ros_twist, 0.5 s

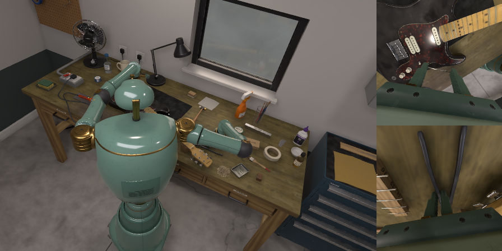R 212 -479 15, 13 31 -94, -90 43 1, 9. L 569 -29 191, 0 -1 -100, -100 1 0, 54. Base. Camera -779 42 1225, 68 -24 -69, -22 -97 12

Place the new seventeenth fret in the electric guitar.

right_twist: {linear: {x: -0.002, y: 0.001, z: -0.002}, angular: {x: 0.00, y: 0.00, z: 0.00}}
right_gripper: {position: 0.020}
left_twist: {linear: {x: 0.000, y: 0.000, z: 0.000}, angular: {x: 0.00, y: 0.00, z: 0.00}}
left_gripper: {position: 0.051}
cmd_vel: {linear: {x: 0.000, y: 0.000}, angular: {z: 0.000}}
